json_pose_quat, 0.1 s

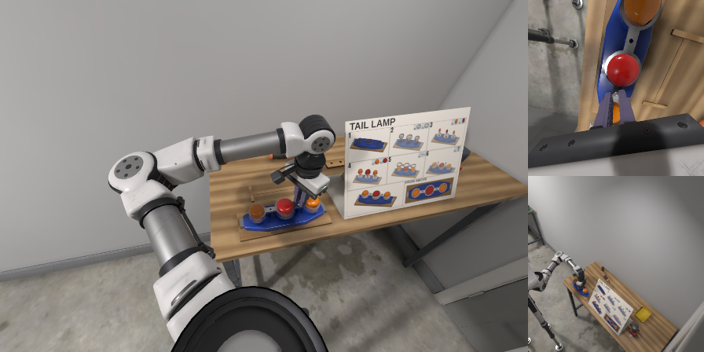R 569 -173 86, 0 1 -100, 87 49 0, 12. Base. Camera 250 -13 534, 69 -11 -71, -16 -99 0
{"arm": {"position": [0.569, -0.173, 0.086], "rotation": [0.002, -0.507, -0.862, -0.004], "gripper": 0.012}, "base": [0.000, 0.000, 0.000]}

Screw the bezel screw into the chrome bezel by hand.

{"arm": {"position": [0.570, -0.173, 0.090], "rotation": [-0.001, -0.345, -0.938, -0.005]}}
